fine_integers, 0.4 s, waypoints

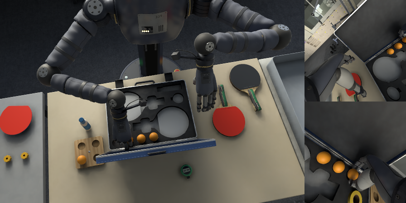R 555 -162 50, 6 0 -100, 100 3 6, 33, tips 15 22 124, 24 71 125, 6 70 126, -10 40 61, -21 40 55. L 460 139 233, 0 0 -100, -100 0 0, 96, tips 15 12 123, 21 -106 124, 4 -106 125, -13 -107 122, -28 -104 102. Base. Camera 842 -66 1138, -39 2 -92, 11 99 -2
55494,-16222,5004,21513,22220,665,3327,1509,2239,12447,2351,7090,12523,637,7042,12569,-956,4042,6116,-2112,4013,5530,45979,13915,23333,22218,-22203,-2,9600,1510,1199,12309,2107,-10568,12423,399,-10622,12529,-1252,-10687,12155,-2813,-10439,10221,0,0,0

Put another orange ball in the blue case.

54685,-19035,9298,22079,22185,776,4293,1499,1735,12448,2353,7623,12524,638,7681,12575,-964,4021,6180,-2082,4022,5532,45949,13909,23353,22221,-22203,1,9600,1509,1199,12309,2107,-10568,12423,399,-10622,12529,-1252,-10687,12155,-2813,-10439,10221,1,0,0
